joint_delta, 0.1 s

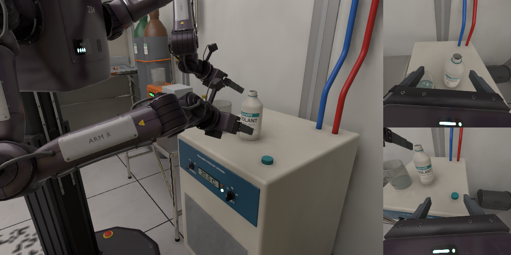R joints 18 24 -34 103 -37 -27 -147, 545 40 929, 54 70 -47, 81 -58 6, 79. L joints 119 27 -141 122 -84 -44 44, 517 297 1000, 69 50 -52, 58 -82 -2, 110. Torso joints 744. Camera 549 -612 1184, -20 91 -36, 98 20 -3

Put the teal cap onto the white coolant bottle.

R517438461414585449471497 L460380487425497577594500
